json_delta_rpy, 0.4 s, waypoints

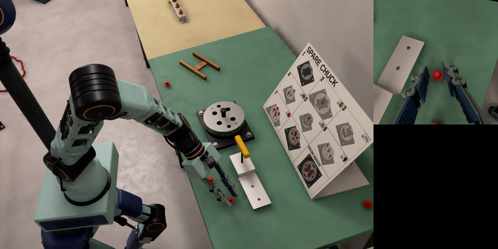R 463 -54 37, 46 -39 -80, -66 -76 -1, 30. Base. Camera 416 -611 1015, -5 66 -75, 99 -6 -12

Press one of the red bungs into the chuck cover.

{"arm": {"position": {"x": -0.9, "y": 0.5, "z": 1.1}, "rotation": {"roll": 0.4, "pitch": 0.2, "yaw": -0.6}, "grip": 0.00}, "base": {"forward": 0.2, "left": -0.2, "turn_left": 0.0}}
